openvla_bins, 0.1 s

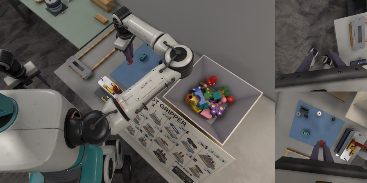R -40 -177 925, 7 42 90, -46 82 -34, 16. L -484 -8 904, 7 42 90, 73 -64 25, 70. Base. Camera 900, -7 -42 -90

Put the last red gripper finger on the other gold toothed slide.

120 135 123 128 131 131 0 128 128 128 128 128 128 139 128 128 128
